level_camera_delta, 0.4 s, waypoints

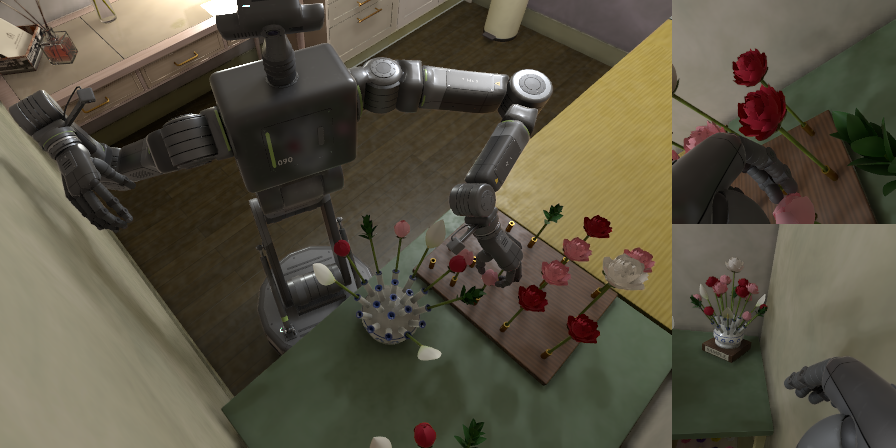R -442 673 513, 51 86 -8, 27 -25 -93, 96, tips 15 -12 123, 21 106 124, 4 106 125, -13 107 122, -28 104 102. L 332 902 450, 0 100 0, -81 0 58, 29, tips 15 -25 124, 24 -68 125, 6 -69 125, -10 -41 58, -21 -40 53. Base. Camera 1092, -3 83 55, 100 3 0

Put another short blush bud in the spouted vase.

R500500500500500500500 L500451500500500500483t501486497i499508498m500507498r500499498l500499498 B500500500
